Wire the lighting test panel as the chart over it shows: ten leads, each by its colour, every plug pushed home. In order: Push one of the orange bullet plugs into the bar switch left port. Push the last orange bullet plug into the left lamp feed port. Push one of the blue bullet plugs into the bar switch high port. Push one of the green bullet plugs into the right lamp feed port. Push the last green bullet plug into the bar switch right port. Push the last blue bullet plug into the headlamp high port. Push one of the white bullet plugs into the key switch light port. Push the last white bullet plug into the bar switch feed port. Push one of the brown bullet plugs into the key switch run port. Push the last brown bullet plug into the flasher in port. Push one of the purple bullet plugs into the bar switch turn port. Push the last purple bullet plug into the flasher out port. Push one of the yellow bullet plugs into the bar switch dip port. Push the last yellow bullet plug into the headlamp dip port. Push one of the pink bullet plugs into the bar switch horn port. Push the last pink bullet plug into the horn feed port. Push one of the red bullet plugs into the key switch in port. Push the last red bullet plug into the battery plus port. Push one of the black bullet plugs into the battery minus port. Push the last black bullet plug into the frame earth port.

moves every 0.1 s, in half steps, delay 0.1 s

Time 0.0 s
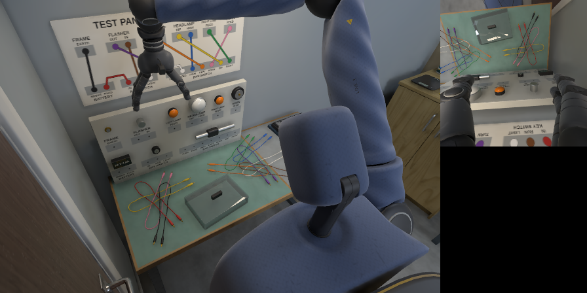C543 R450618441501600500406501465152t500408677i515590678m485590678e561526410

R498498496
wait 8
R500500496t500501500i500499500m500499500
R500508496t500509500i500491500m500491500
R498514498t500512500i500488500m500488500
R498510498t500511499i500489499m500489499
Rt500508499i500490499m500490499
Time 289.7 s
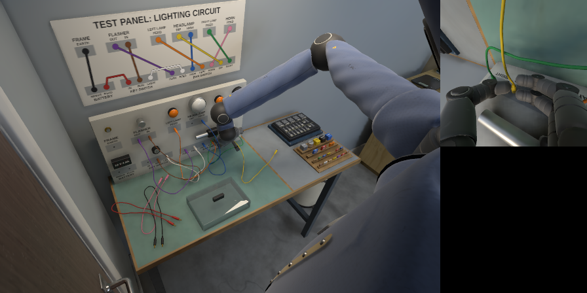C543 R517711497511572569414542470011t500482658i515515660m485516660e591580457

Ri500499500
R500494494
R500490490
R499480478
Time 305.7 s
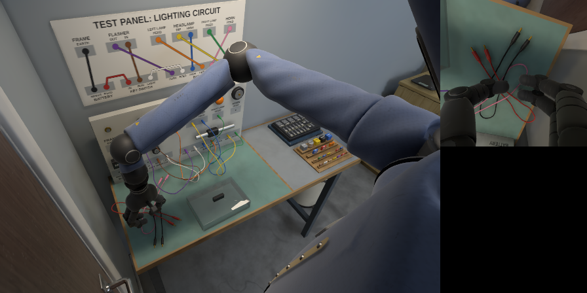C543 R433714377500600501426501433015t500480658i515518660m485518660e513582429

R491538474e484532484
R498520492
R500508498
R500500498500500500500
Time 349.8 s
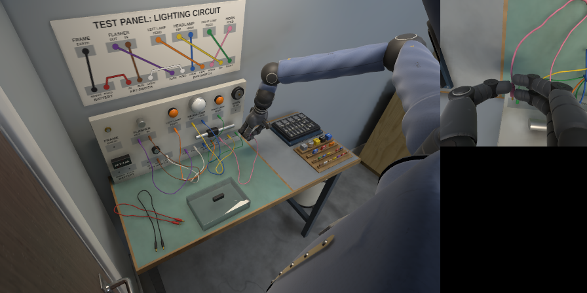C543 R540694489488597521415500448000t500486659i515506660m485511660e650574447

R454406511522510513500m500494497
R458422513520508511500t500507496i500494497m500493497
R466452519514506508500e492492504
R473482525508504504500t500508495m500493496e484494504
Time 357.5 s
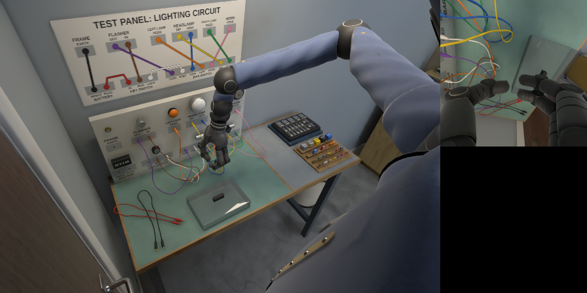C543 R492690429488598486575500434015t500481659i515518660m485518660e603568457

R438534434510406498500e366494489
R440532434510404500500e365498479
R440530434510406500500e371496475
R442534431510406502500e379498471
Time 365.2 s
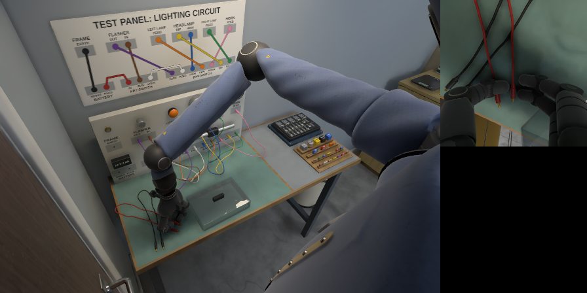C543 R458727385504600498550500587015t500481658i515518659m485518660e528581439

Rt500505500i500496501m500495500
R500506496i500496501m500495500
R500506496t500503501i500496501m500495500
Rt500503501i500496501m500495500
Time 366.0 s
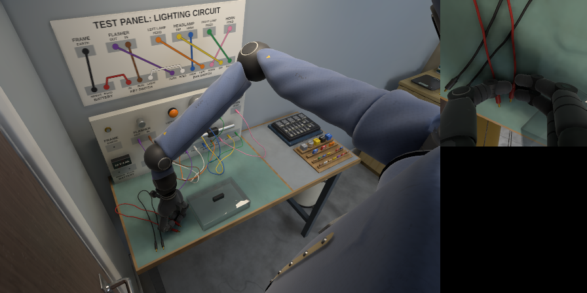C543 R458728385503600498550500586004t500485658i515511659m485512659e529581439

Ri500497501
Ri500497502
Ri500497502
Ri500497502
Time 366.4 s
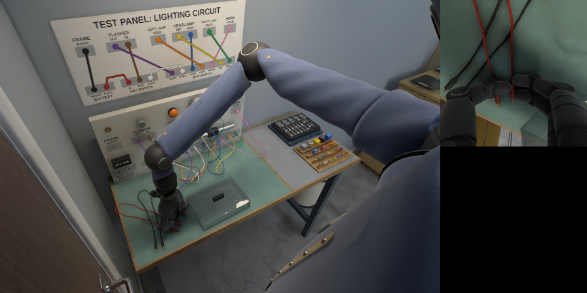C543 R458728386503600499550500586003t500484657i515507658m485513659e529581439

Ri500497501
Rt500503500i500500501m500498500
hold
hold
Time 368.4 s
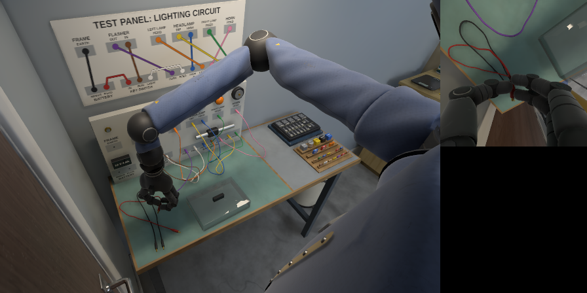C543 R447699388500600498595499470000t500487659i515504660m485511660e533576442

R468492519498578502500t500509494m500492496e492480496
R468490519498576502500t500510494i500492495e500506500
R468492519498576502500m500491496e506522502
R470492519498578504500t500511493e504526502
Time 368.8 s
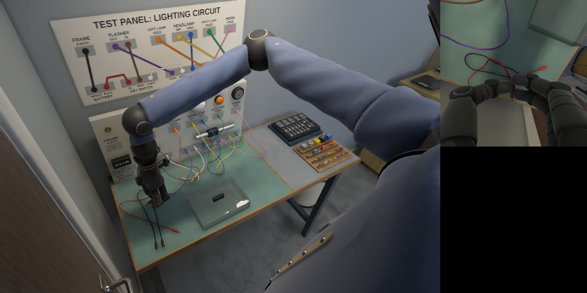C543 R440698393498600497562499421000t500487659i515504660m485511660e532576442

R469490521500578504500i500491495m500491495
R473496521500576504500
R469492523500576506500t500512492i500490494m500490495e492492496
R471500527502578508500e488486494
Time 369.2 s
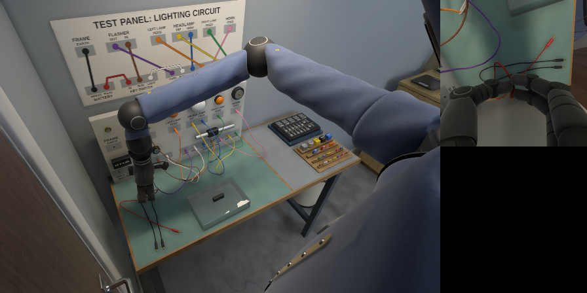C543 R433696398494600499506500400000t500487659i515504660m485511660e532578441

R469502533506578512500t500514492m500489495e498510498
R471508537510576514500e496528496
R473510543514574514500t500514491i500489493m500488494e482520488
R471514547518570512500t500515490i500488492e455484475
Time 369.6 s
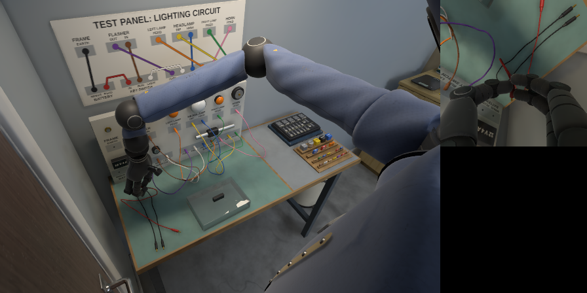C543 R426698407488599511449503414000t500487659i515504661m485511660e529580440

R471518549522562507500e437478464
R473522557528550501500t500516489i500487492m500487493e421478450
R482528560530540495500e412484438
R496530560530526489500t500517488i500486491m500486492
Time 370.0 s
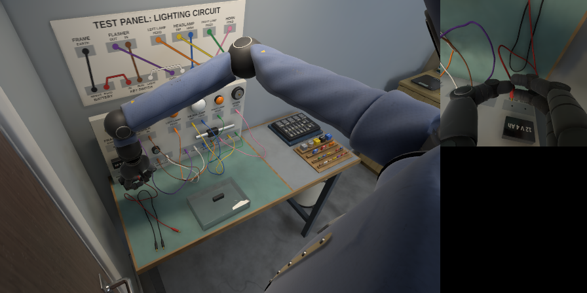C543 R421702418492595529419511442000t500487659i515504661m485511660e518576433

R509532558528514483500e424494438
R521534551524508481500e435504448
R523522547522504483500t500518487i500485490m500485491e457518459
R525522541518504486500
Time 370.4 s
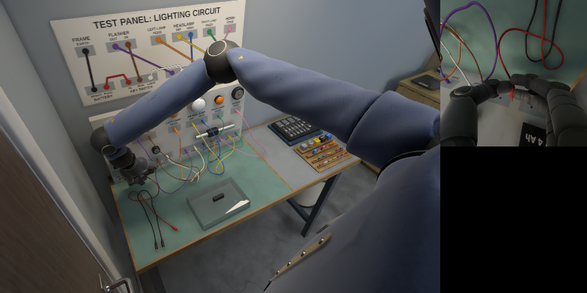C543 R422709432507588547414530458000t500487660i515504661m485511660e503575421

R523522533514504488500
R517514526510502492500t500520486m500484491
R510508516508500496500
Ri500484488m500483490
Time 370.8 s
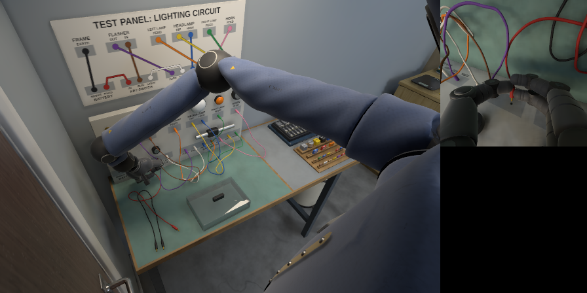C543 R427714442516581556416541464000t500487660i515503661m485511660e498580416

R502500498502500498500t500521485i500483488m500482490
hold
hold
Rt500522484i500482488m500481489
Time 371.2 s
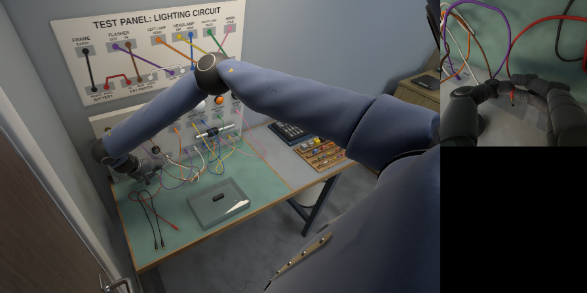C543 R428715442517580557417542465000t500488660i515503661m485511660e497580416

hold
Rt500523483i500482487m500480488
hold
Rt500524482i500481486
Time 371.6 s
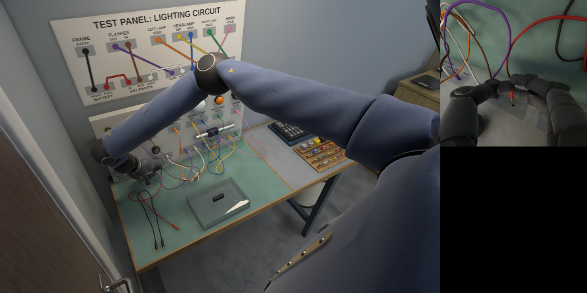C543 R428715442517580557417542465000t500488660i515503661m485510660e497580416

hold
Rt500524481m500479487
hold
Rt500525480i500480485m500478486
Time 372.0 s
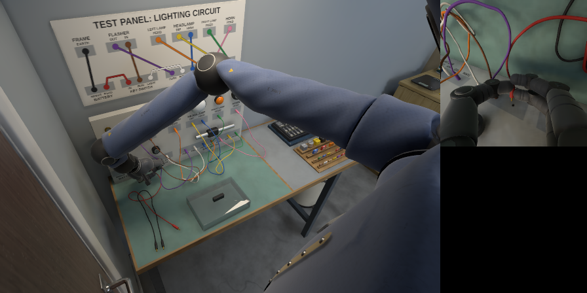C543 R428715442517580557417542465000t500488660i515503661m485510660e497580416

hold
hold
Rt500526479i500479484
hold
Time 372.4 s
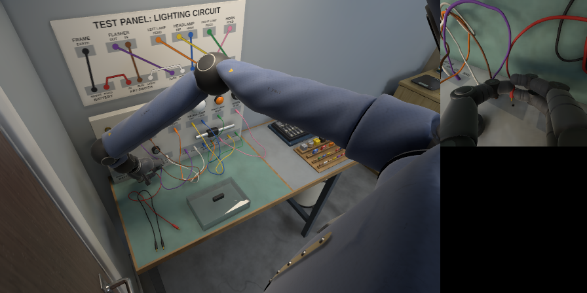C543 R428715442517580557417542465000t500488660i515503661m485510660e497580416

hold
hold
hold
hold
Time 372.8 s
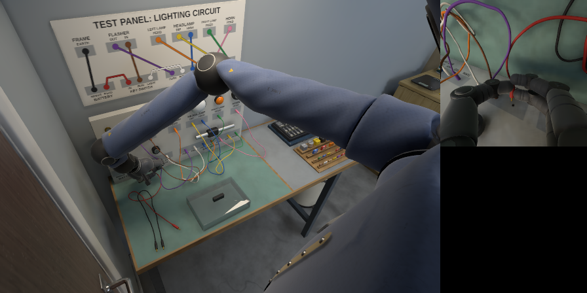C543 R428715442517580557417542465000t500488660i515503661m485511660e497580416

hold
hold
hold
hold
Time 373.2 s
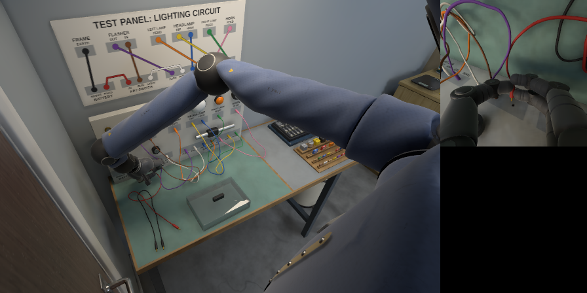C543 R428715442517580557417542465000t500488660i515503661m485511660e497580416

hold
hold
hold
hold
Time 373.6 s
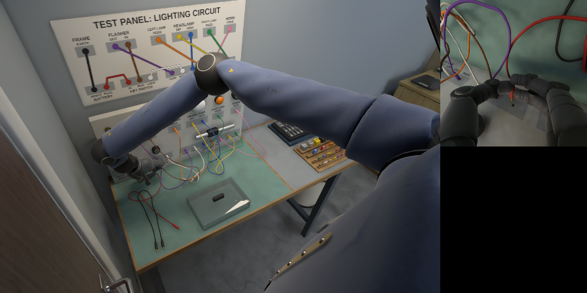C543 R428715442517580557417542465000t500488660i515503661m485511660e497580416

hold
hold
R498496498
R492492504
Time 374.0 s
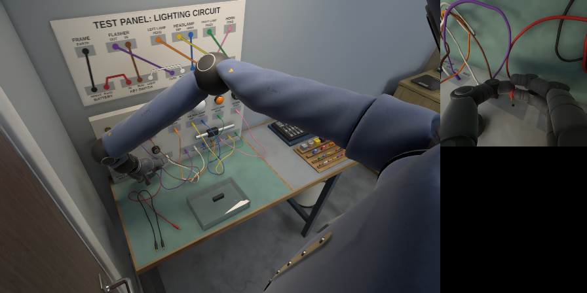C543 R428715442517580557417542465000t500488660i515503661m485511660e497580416

R486490508
R488494508
R494498506
R496500506
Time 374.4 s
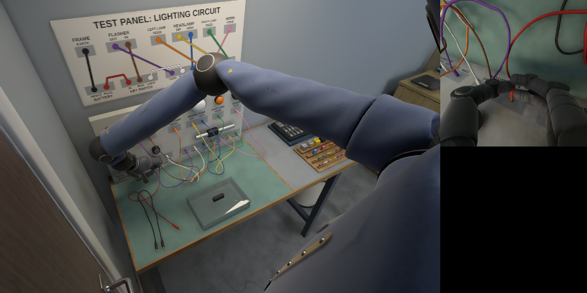C543 R425714444517580557417542465000t500488660i515503661m485511660e496581415

R498500504
R498498504
R496498506
hold
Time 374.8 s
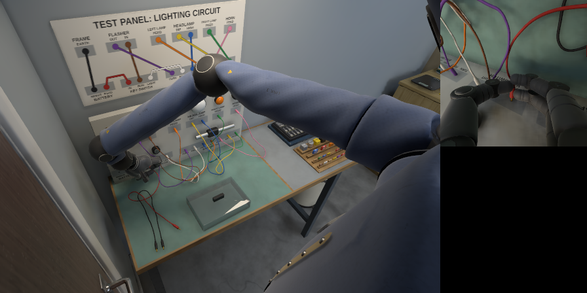C543 R425714445517580557417542464000t500488660i515503661m485510660e496581414

hold
R498496504
hold
hold
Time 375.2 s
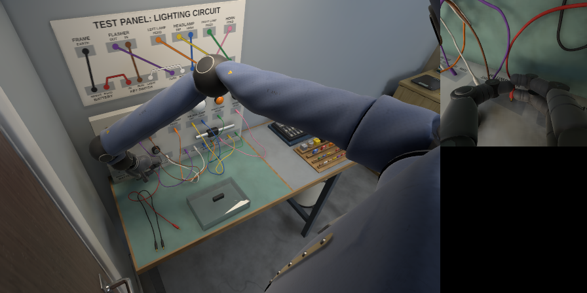C543 R425714445516580557417542465000t500488660i515503661m485510660e496581414

R498494502502498500500
R498490502504496502500
R496486500506496504500
R494480500508494504500
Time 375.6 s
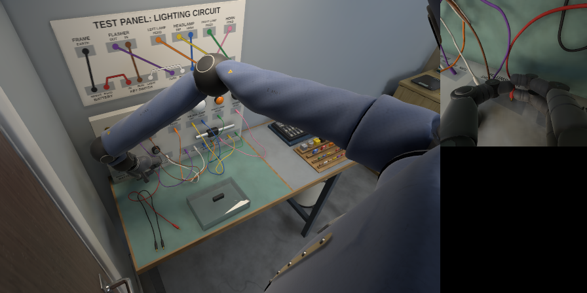C543 R425714445515579559417542464000t500488660i515503661m485510661e497581415

R492476500510494504500
R488474502512496506500
R486476506510500506500t500526479m500476484
R484482510508504504500
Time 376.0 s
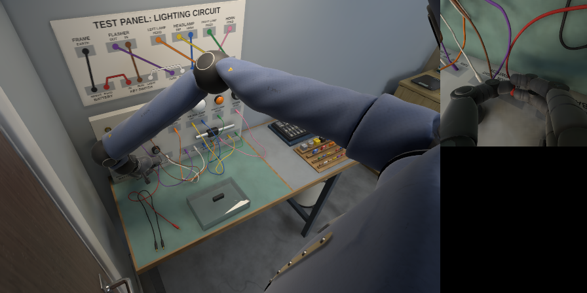C543 R424711446510576565416542465000t500487661i515502661m485511662e496579415

R482490514506506502500t500527478
R482494516504506500500
R484494516504504502500
hold
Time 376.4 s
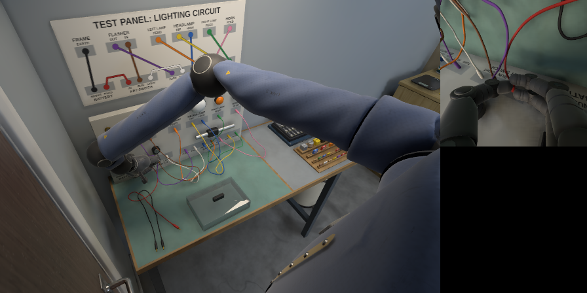C543 R423710446513574566415542469000t500487661i515502660m485510661e494580412

Rm500488492
hold
hold
R490496508e496496496
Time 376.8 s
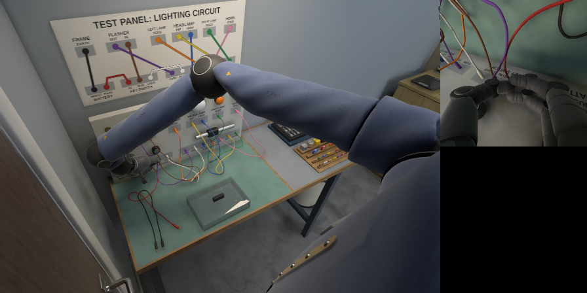C543 R423710446513574567414542470000t500487660i515502660m485498655e494581412

R496498500t500528478i500481486
R500498496t500524481i500484488m500494495
Rt500512490i500497495m500505500
Rt500498497i500511499m500516504
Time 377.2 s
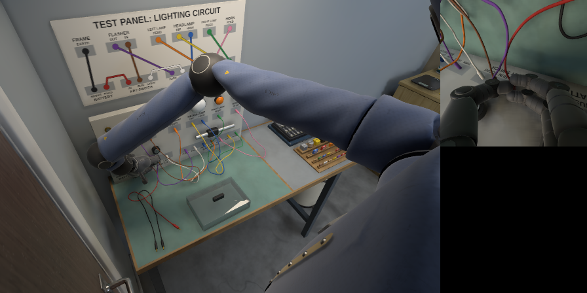C543 R423710447513573567414542470000t500488660i515503659m485499655e494579412

Rt500493499i500515501m500518505
Rt500492500i500515502
Ri500509502
Rt500498500i500503500
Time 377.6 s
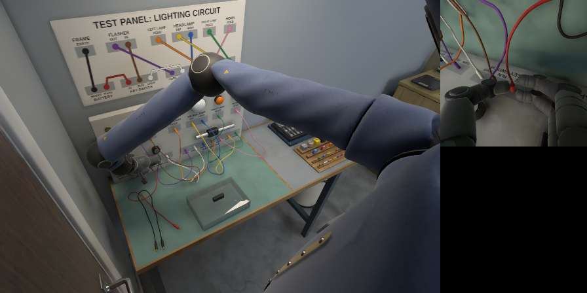C543 R423710446512573567414542470014t500480659i515519660m485516660e494579412

Ri500499500
R500492494t500501500m500501500
R500488488
R499478476498500498500
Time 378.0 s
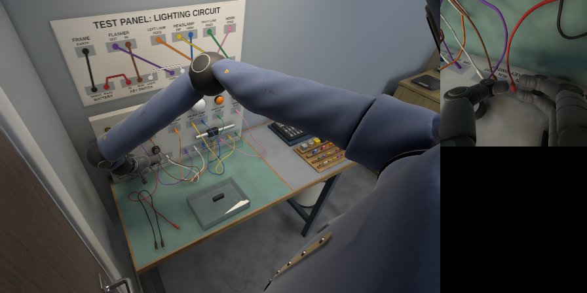C543 R423710446512574567414542470015t500481659i515518660m485517660e494579412

R499466462494500496500e490474490
R503456444484492496500e498438500
R510454424470482497500
R522458417460474499500e574454572
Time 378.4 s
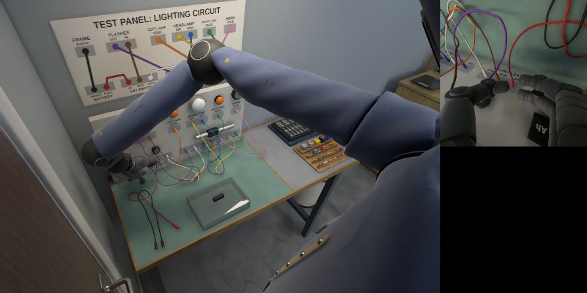C543 R423703436511579561417540462014t500481659i515518660m485518660e494570412

R530470421452468503500e600472591
R534482425450462505500e614478593
R534490431454450503500e606490579
R532498437462434499500e594496564
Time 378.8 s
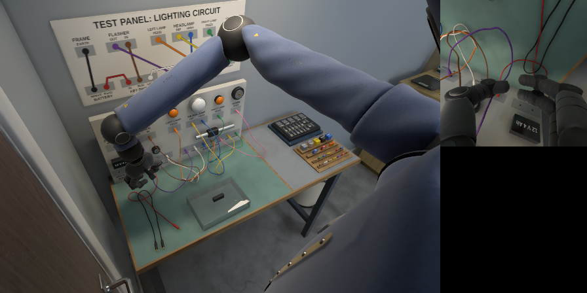C543 R430698418497595532431521431014t500481659i515518660m485518660e513560429

R529508447474418495500e571494544
R527514459486410494500e549494529
R527518465492406496500e539490521
R525518467496406496500
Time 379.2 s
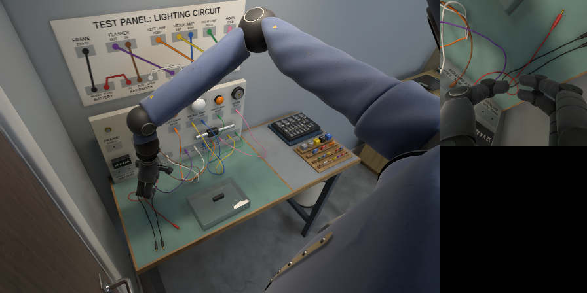C543 R436700407488599511487509401014t500481659i515518660m485518660e528558438

R527518469498406494500
R527516469498406494500e504482500
R527518467498406494500e494480494
R525518465500406494500e484482488
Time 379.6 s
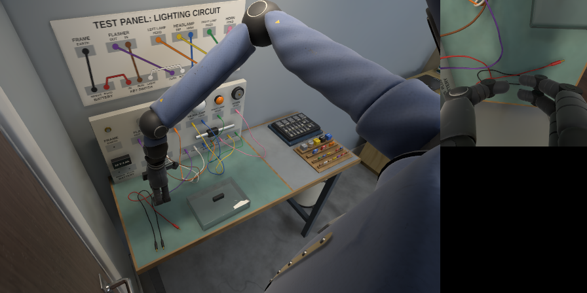C543 R442705400488599500556506418014t500481659i515518660m485518660e530553439

R523516465502406494500e469480479
R525516465504406496500e463478473
R525516467504406496500e459476469
R525518465504406496500e455478465
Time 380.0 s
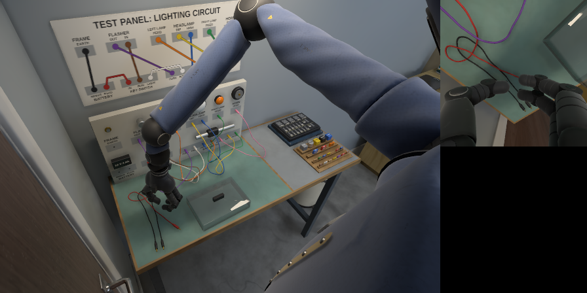C543 R448709393495600495597504477014t500481659i515518660m485518660e524548435

R525518465506406498500e453476461
R525518467506408498500e455482463
R527516467506410498500e482516490
R525518467506414500500e511556522
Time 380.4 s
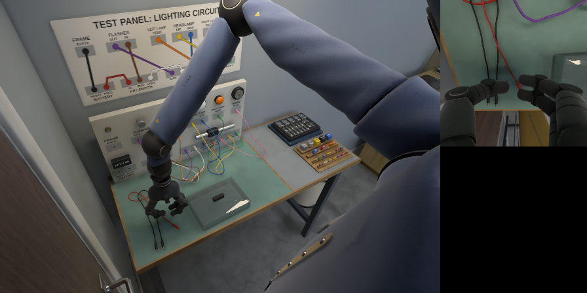C543 R454713386500600497588501547014t500481659i515518660m485518660e514542426

R521526475504430502500e523578533
R514530484504450502500e523574529
R508528488502474500500e512564518
R502520492500492500500e512546514
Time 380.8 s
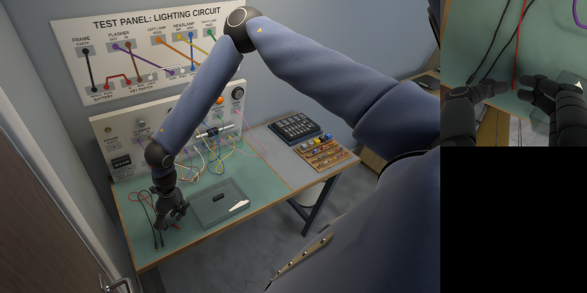C543 R458720382500600499556500583014t500481659i515518660m485518660e518558432

R498508496e508526508
Re502514504
R500496498502500500500
R500498498
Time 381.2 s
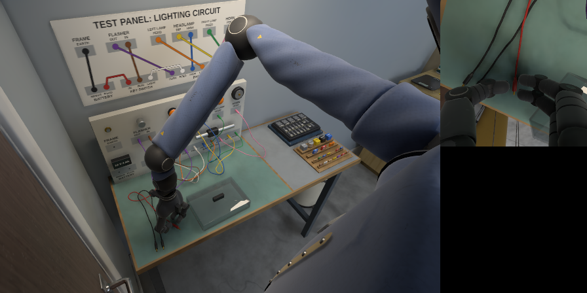C543 R458722381500600500556500583014t500481659i515518660m485518660e518561433

hold
R500506502e508520508
R502516506500502500500e516536514
R502520504e514542516
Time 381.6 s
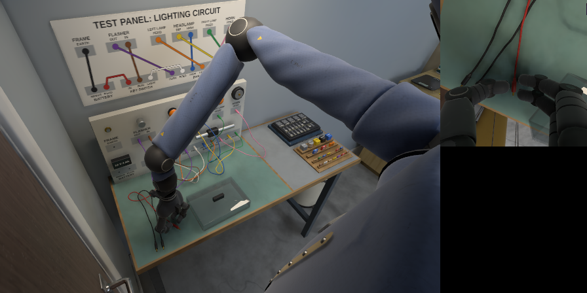C543 R458723382500600500556500583014t500481659i515518660m485518660e519562433

R500520498e512542510
R498514498e510538508
R500514496
R500506498
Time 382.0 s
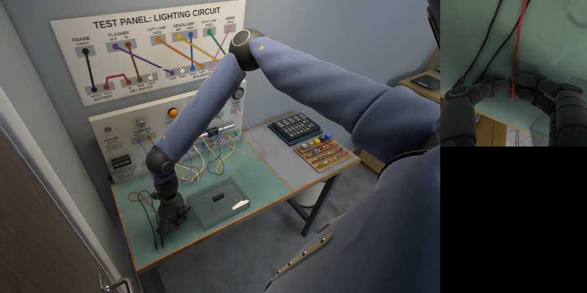C543 R458727382500600500556500583014t500481658i515518660m485518660e522571436

R500506498e516536510
Rt500504501i500496501m500496501e522538513
Rt500504501i500496501
R500508498i500496501m500496501
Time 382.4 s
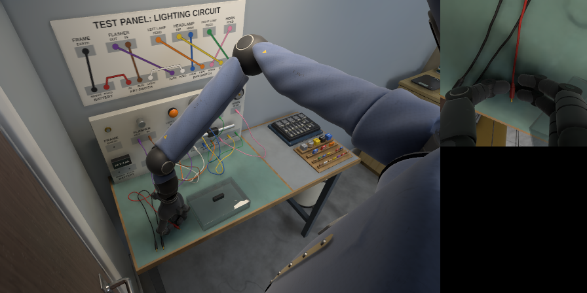C543 R458727383500600500556500583008t500484658i515515660m485515660e525575437

Rt500503500i500495500m500496500
Rm500496501
Rt500503501i500496501m500496501
Rt500498501i500496501m500501501
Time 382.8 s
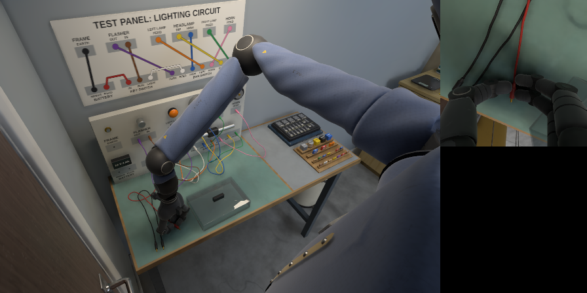C543 R458728382500600500556500583003t500486658i515511659m485512659e524576437

Ri500496501
Ri500495500
hold
Ri500496501
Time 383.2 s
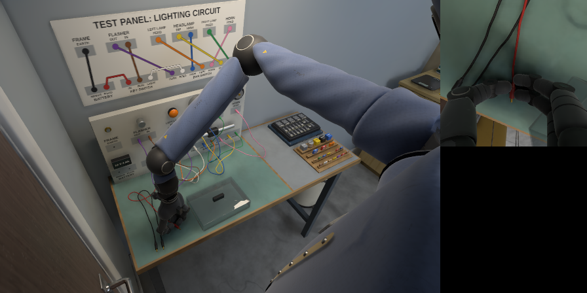C543 R458728383500600500556500583002t500485658i515507659m485512659e525575437

Ri500496501
R500506496i500496501
Rt500503499i500499499m500499500
Rm500498500
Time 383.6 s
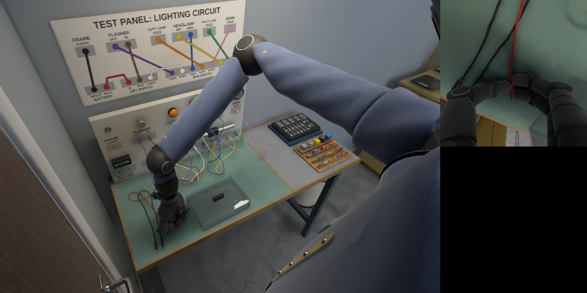C543 R458728383500600500556500583002t500485658i515505659m485512659e525575437

hold
R500506496t500503499i500499500
hold
Rt500504499i500498500m500497500
hold
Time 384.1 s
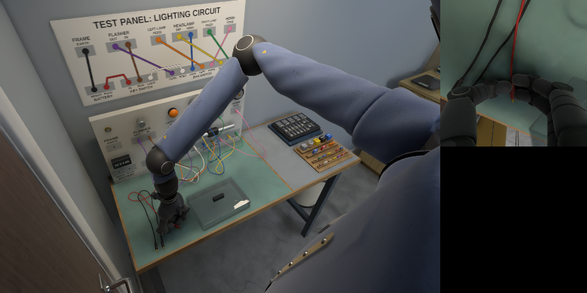C543 R458728383500600500556500583001t500485657i515506659m485512659e524576437

Rt500505498i500497499m500496499
R500504496
R500498496t500502500i500498500m500498500
R500486496500502500500
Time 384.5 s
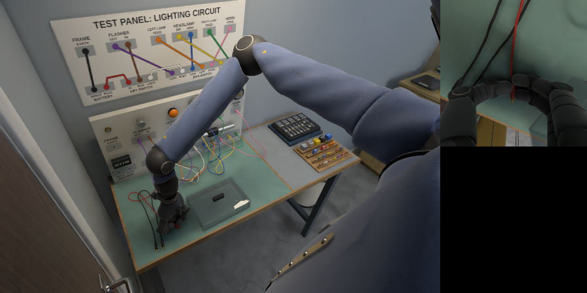C543 R458728383500600500556500583000t500486657i515506659m485512659e524576437

R498464496500506500500
R494444498500518500500t500503499m500497499
R490434498500536500500i500497498
R486436500500550500500t500504498m500496499
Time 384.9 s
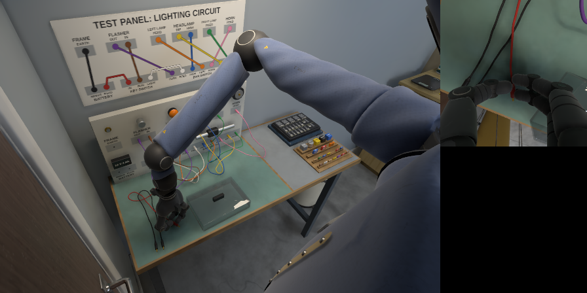C543 R457719383500600500565500576000t500486658i515506660m485512660e527570439

R480444501500564500500i500496498
R478448501500572498500t500505497m500495498e506492504
R478450501500574498500i500495498e500490504
R476454503500574500500t500506497e506496504
